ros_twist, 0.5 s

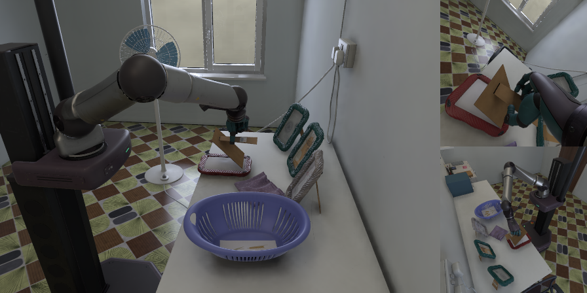R 490 256 118, 0 5 -100, -3 100 5, 20, tips 17 22 107, 17 69 108, 6 44 67, -10 41 59, -21 41 54. Camera 602 -779 617, -14 88 -45, 99 14 -2

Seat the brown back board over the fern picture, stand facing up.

twist: {linear: {x: -0.002, y: 0.001, z: -0.021}, angular: {x: 0.00, y: 0.00, z: 0.00}}
gripper: {position: 0.005}
thumb: {thumb_x: 0.000, thumb_y: 0.000, thumb_z: 0.000}
index: {index_x: 0.000, index_y: 0.000, index_z: 0.000}
middle: {middle_x: 0.000, middle_y: 0.000, middle_z: 0.000}
ring: {ring_x: 0.000, ring_y: 0.000, ring_z: 0.000}
little: {little_x: 0.000, little_y: 0.000, little_z: 0.000}
